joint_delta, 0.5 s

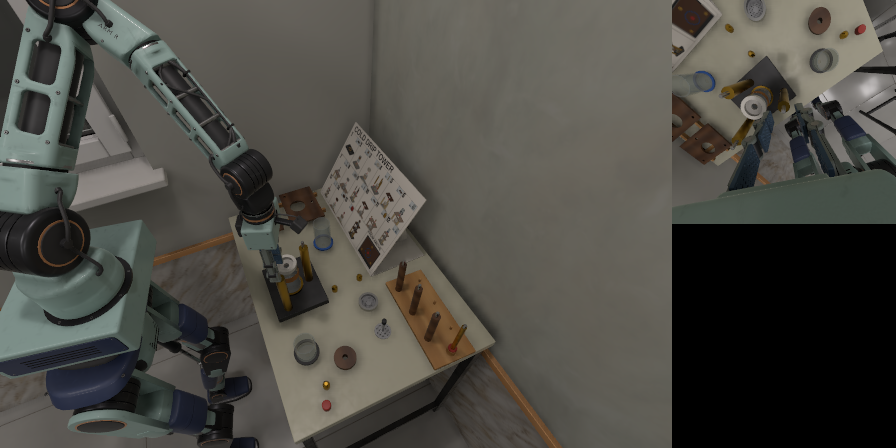R joints -66 45 -67 135 65 46 143, 363 50 228, 0 0 -100, -22 -98 0, 40. Torso joints 441. Base. Camera 424 -428 874, 12 66 -74, 97 -23 -4

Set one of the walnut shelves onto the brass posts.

R468473509468441500382540 B500500500
